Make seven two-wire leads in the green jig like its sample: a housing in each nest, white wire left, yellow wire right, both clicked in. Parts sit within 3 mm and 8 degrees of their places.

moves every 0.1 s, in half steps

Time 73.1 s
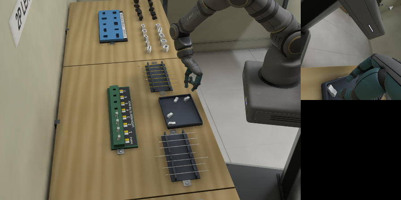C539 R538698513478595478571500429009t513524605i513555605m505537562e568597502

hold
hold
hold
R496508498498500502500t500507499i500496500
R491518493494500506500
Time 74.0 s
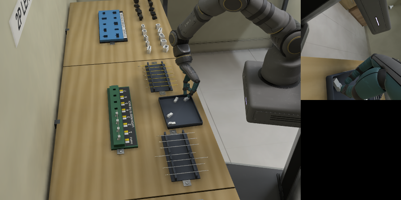C539 R536704510474593474570499429000t513532604i513548605m505536562e565601503

R498514498t500504500i501495500
R498508498t500504500i501495500
R494502494t500504500i500495500
R491500489t500504499i500495499m500500499
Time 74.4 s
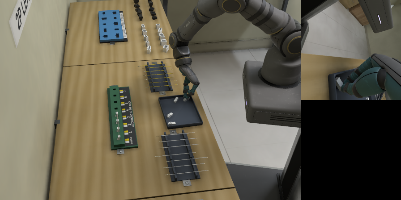C539 R535705509473593473570499428000t513535605i514545606m505536562e564602503

R489500483t501505498i501494498m500500498
R487500481t500506498m500500497
R487500481i501495498
R487498483m500500498
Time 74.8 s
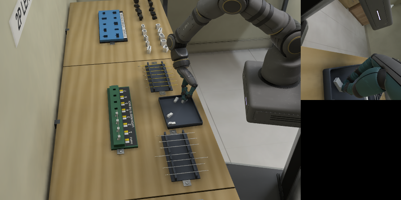C539 R533705507474593473570500429000t512535604i514544606m505537559e564602502

R491496489m500500498
R496488496502500500500
R507466509506500494500t501501499i500498499m500500501
R519448520509500491500t500494500i499505500m500500503
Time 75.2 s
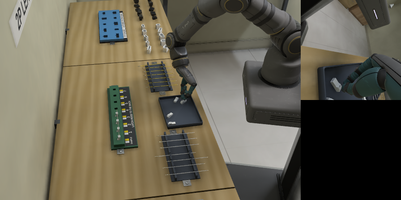C539 R533702506475594476570500428000t512535604i514544605m505537558e565601501

R519454520509500491500t500490500i499510500m500500504
Rt500490500m500500503
hold
hold
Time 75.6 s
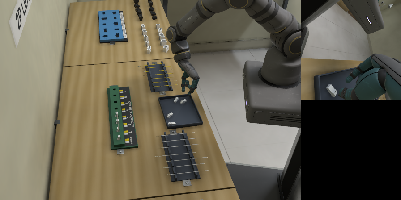C539 R535698508478595478570500428008t512524604i513554605m505537562e568597500

hold
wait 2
R498506500491500507500
R498516500482500519500
R496532498467498532500
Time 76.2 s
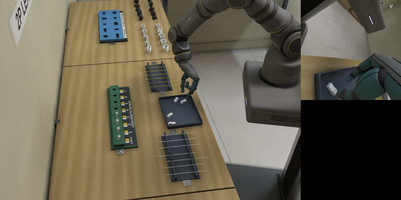C539 R534699507472592473570500429009t513524604i513554605m505537562e567597502

R494542498461498541500
R494546498463500537500
R496540500474500528500t500502500i500498500
R498528500t500503499i500496499
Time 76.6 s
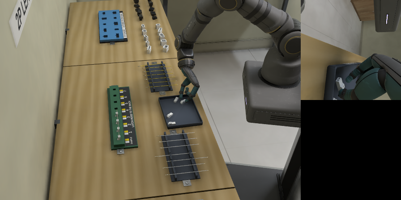C539 R533706506455578456571500429007t513525604i513553605m505537562e563603510

R500516500t500504499i500495499m500500498
R500508500498500502500t500504500i500496500m500500501
Rt500502501i500497501m500500501
Rt500502501i500497501
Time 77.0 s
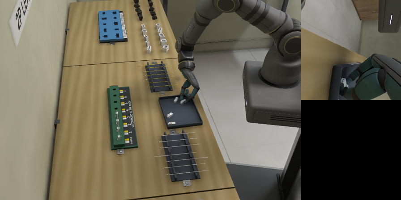C539 R533708506454576454571500429002t512528604i513549606m505536562e562605512

Rt500499500i500498500
Rt501503499i501496498m500500499
Rm500500497
Rt501506499i501495499
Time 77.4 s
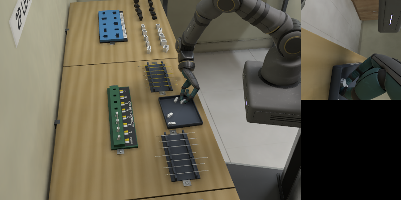C539 R533708506454576454571500429001t513528604i514547605m505537561e562605512

Rm500500497
hold
Rm500500498
hold
hold
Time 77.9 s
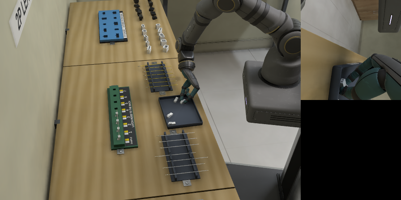C539 R533708506454576454571500429001t513529605i514547606m505537558e562605512

R498490500
R498476500
R494460500504506496500
R490452497509516491500e526462476
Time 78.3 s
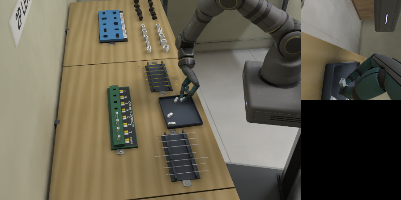C539 R532704506454577456569500428001t513529605i514547606m505537558e564602511

R476462494516532479500
R465476489523546468500
R455488488525558458500
R449494488526564454500
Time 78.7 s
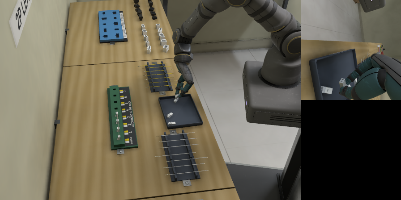C539 R527700505462590479547499412001t513529605i514547606m505537558e567597505

R447496488522566450500
R445496490516568447500
R445498490510568445500
R444498492507568442500
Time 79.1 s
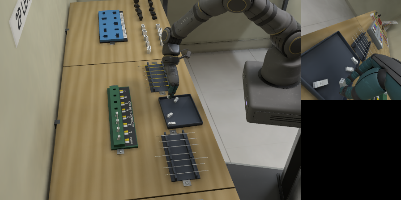C539 R518700504488599498509499400001t513529605i514547606m505537558e566599499

R444500494501568442500
R444500494494568443500
R444502498488568445500
R446502498482568446500
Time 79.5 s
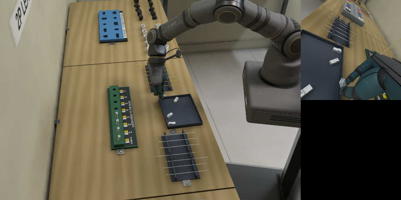C539 R509700503520598493469500405001t513529605i514547606m505537558e560608499

R446502500476568448500
R448502500472568450500
R448504502468568453500
R450506502463568457500
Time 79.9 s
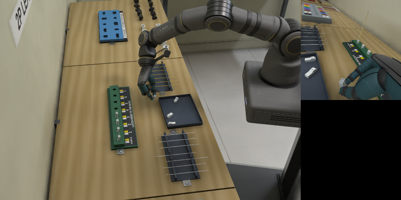C539 R501700502540585465434500425001t513529605i514547606m505537558e555619506

R454510502461566463500
R460514503462560469500
R470524504470548478500
R480532502477532486500
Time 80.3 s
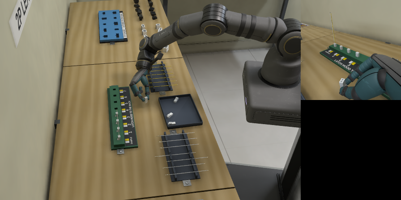C539 R494703502537568436413500450001t513529605i514547606m505537558e554627513

R490532501
R496524500494508500500
hold
hold
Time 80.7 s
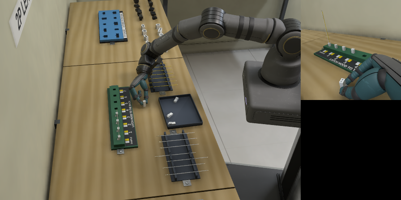C539 R493706501534564431411500455001t513529605i514547606m505537558e553631515

hold
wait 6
R502502500
R502506500498500502500t501503499i500497499
Rt500501500i500499500
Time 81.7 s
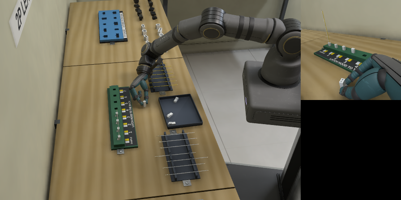C539 R493707501534564431411499455001t513529605i514547606m505537558e553631515

R502504502t500499500i500501500
Rt500499500i500501500
Rt500498500i500502500
R500496500t500497500i500503500
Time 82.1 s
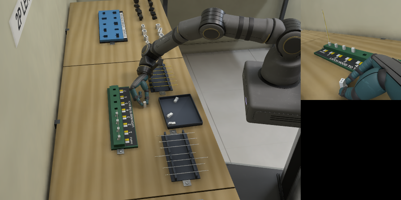C539 R494707501534564431411498455003t513527605i513549606m505537558e553632516

R500490500500502500500t500495500i499507500m500500501
R500480500506510502500t500497500m500500502
R502474500512524505500t500499499i499503499
R504474498521544508500t500501500m500500502
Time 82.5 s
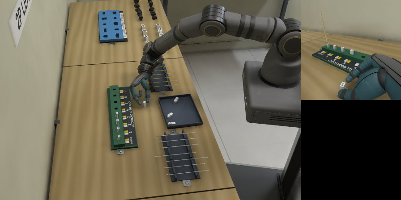C539 R493705501529566431408498460010t513523605i513555606m505537559e554627514

R508482499531562509500m500500502
R510488497540574507500e546384425
R512494495544580503500m500500502e555396416
R512498495544582496500e559416412
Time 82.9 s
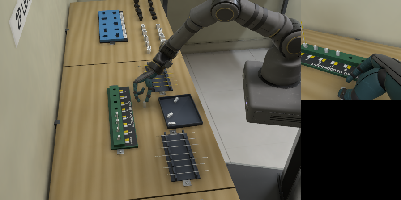C539 R493703501503578438400498493009t513524605i513554605m506537561e560607502

R510500495545582490500e560438406
R508500495543582483500e559462394
R507500493542582481500
R505500490540582477500
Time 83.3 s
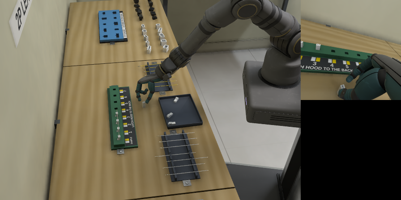C539 R494703501484593468411500545009t513524605i513554605m506536562e570599485

R503498490536582473500
R499498490532580470500
R497498492527576468500
R497500492520562474500
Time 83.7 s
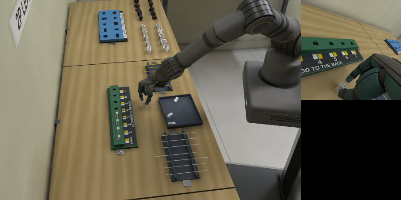C539 R495704500490599491437501578009t513524605i513554605m506537562e574605472

R498500496514544479500
R500500498507524489500
hold
hold
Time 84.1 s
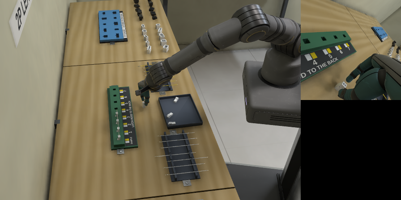C539 R495704499500600500459500591009t513524605i513554605m506537562e571609471

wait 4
R500500504
hold
R498500504
hold
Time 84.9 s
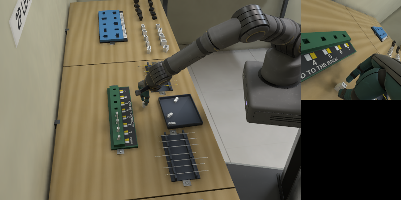C539 R495704500500600500459500591009t513524605i513554605m506537562e571610471

R500498502
hold
hold
R498502502500504500500
R498504502500506500500t500503500i500498500
